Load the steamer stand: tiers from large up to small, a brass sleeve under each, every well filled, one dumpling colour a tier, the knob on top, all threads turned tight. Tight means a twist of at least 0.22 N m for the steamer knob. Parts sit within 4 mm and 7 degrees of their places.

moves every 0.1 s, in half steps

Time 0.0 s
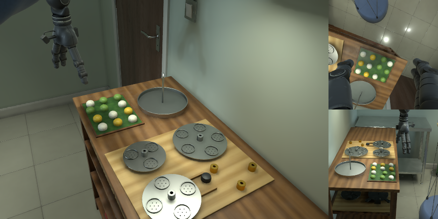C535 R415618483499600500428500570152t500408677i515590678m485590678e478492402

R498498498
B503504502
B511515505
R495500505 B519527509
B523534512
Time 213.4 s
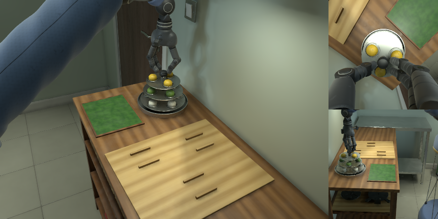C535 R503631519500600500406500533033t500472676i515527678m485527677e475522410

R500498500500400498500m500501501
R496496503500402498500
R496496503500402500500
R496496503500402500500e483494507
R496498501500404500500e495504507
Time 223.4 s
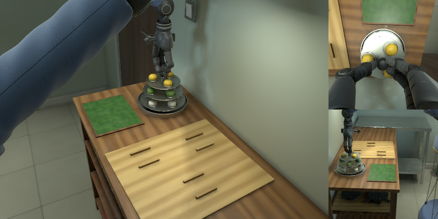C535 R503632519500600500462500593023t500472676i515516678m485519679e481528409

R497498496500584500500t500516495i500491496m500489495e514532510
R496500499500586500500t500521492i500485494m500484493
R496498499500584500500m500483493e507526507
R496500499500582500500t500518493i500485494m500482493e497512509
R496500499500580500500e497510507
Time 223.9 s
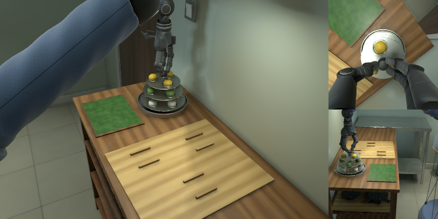C535 R503632519500600500539500592017t500477675i515515677m485519678e484532410

R493500497500580500500e496508509
R493500497500584500500m500481493
R493500497500582500500e506524511
R495500497500556500500
R495500497500524500500
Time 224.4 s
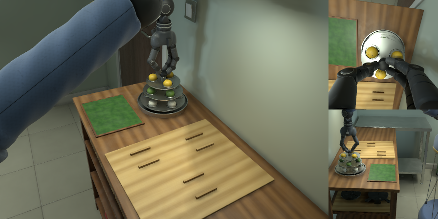C535 R503632519500600500586499550017t500478675i515515678m485520678e485535410

hold
hold
R496498499500500500500
hold
R496498499
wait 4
Rt500515494m500479491
Rt500512496i500488495m500483494
Rt500505498i500495498m500493498
R493498497t500499500i500501500m500501500e490498512
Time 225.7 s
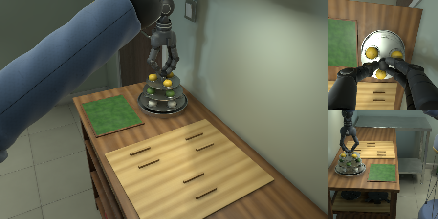C535 R503632519500600501587500550018t500478675i515515678m485520679e485535410

R493500497t500498500i500502500m500502500
Rt500497500i500503500m500503500
Rt500496500i500504500m500503500
Rt500494501i500511500m500506499
Rt500496501i500513500m500506499
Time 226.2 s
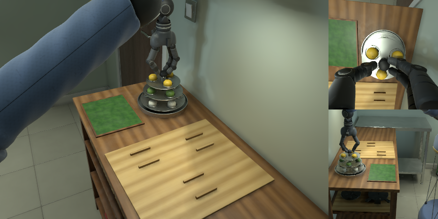C535 R502632519500600501587499550030t500472676i515523678m485526678e485534409

hold
Ri500503500m500501500
R496494499
R496480499i500498500e486492511
R496464499m500499500e475478510
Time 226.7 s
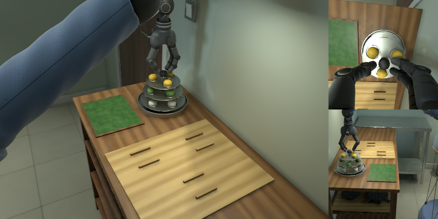C535 R502630519500600500587500550035t500471676i515529678m485529678e484532409

R487442496e467460506
R476426488e465448498
R453428476e482450481
R432442463e498458468
R424460459e507468468
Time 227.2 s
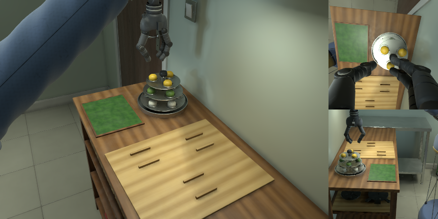C535 R491613513501600501587499550035t500471676i515528678m485528678e480518403

R424470463e499466470
R440480472e486464480
R458486481e488478490
R478492492e496494501
hold
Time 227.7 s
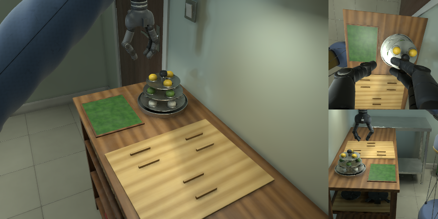C535 R480609507501600500587499550035t500471676i515528678m485528678e478509395

hold
hold
hold
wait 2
R496498499
hold
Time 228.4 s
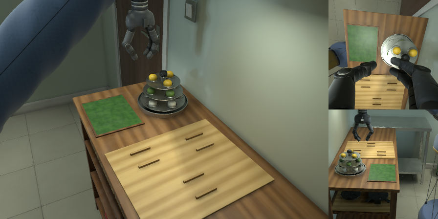C535 R480610507500600500587500550035t500471676i515528678m485528678e479509395

R496496499
hold
hold
hold
hold
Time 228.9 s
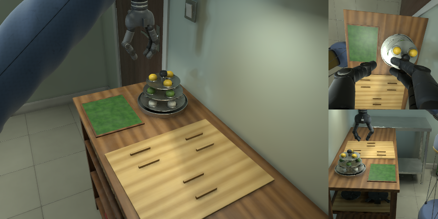C535 R480609507500600500587500550035t500471676i515528678m485528678e479509395

hold
hold
hold
hold
hold
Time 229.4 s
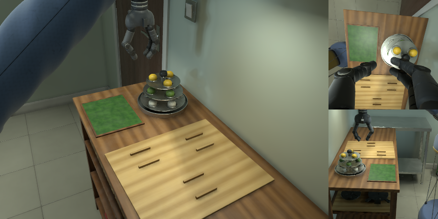C535 R480609507500600500587500550035t500471676i515528678m485528678e479509395

done
